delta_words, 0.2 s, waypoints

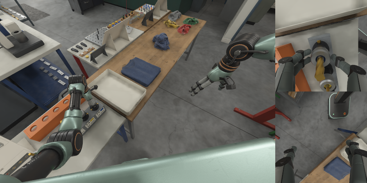R 337 455 326, 0 100 0, -99 0 -16, 126, tips 0 -75 146, 12 74 147, -12 74 147. L -323 709 398, -1 100 0, 64 0 -77, 51, tips 0 35 145, 12 -34 147, -12 -33 146. Base. Camera 875, 0 82 57, 100 0 0

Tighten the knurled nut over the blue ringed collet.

R right 0 tipaway 0i500500500m500500500 L right 1 away 1 ccw 29 close 1t500500500i500500500m500500500 B500500500
